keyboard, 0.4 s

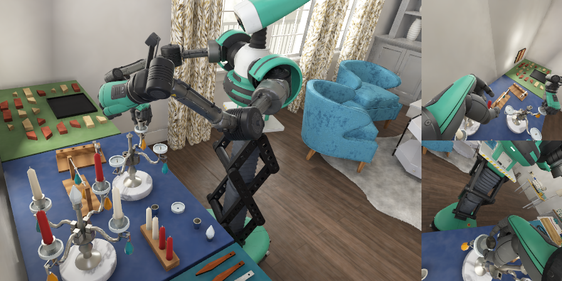R -243 626 1120, 0 100 -5, 100 0 -9, 21, tips 15 22 124, 15 71 125, 6 44 74, -10 40 66, -22 39 59. L -201 339 690, -8 72 69, 99 0 11, 14, tips 15 -26 124, 16 -68 126, 6 -43 74, -10 -40 66, -21 -39 59. Base. Camera 891, 5 52 85, 100 -9 0

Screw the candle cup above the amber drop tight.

R> r1 q12 x1
